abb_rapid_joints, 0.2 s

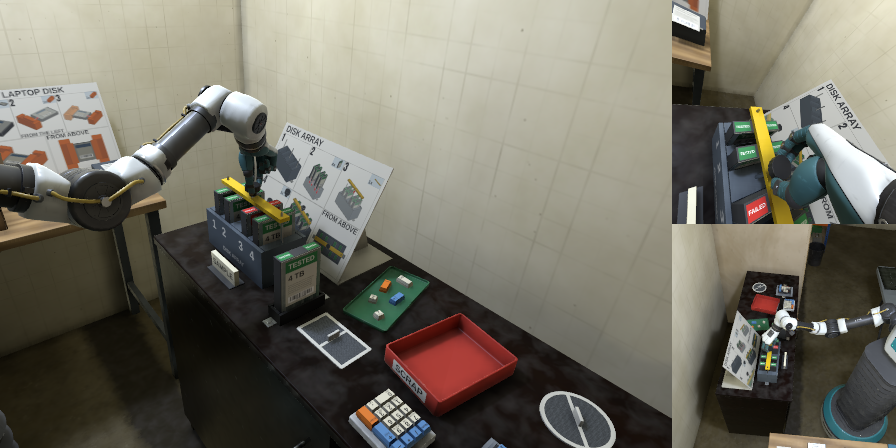R joints 55 24 60 32 -82 -27, 647 -407 198, 0 -1 -100, 96 28 0, 28, tips 15 27 124, 24 71 125, 6 69 125, -10 40 60, -21 40 54. Torso joints 381. Base. Camera -205 -880 638, 84 26 -48, 32 -94 6
MoveAbsJ [54.5,23.6,60.2,31.8,-82.1,-26.5], vmax, fine, tool0;
g_MoveTo 27.6;
Set_thumb [14.8,27.2,123.6];
Set_index [23.7,70.7,125.4];
Set_middle [5.9,69.0,125.0];
Set_ring [-9.9,40.1,59.8];
Set_little [-20.9,40.0,54.1];
Set_torso [380.5];
Set_base [0.0,0.0,0.0];

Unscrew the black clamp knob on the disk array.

MoveAbsJ [55.7,24.3,58.3,35.4,-83.1,-31.8], vmax, fine, tool0;
g_MoveTo 27.7;
Set_thumb [15.8,26.2,123.6];
Set_index [23.7,72.7,125.4];
Set_middle [5.9,71.0,125.0];
Set_ring [-10.0,40.1,61.2];
Set_little [-21.0,39.0,55.3];
Set_base [-0.1,0.0,0.0];
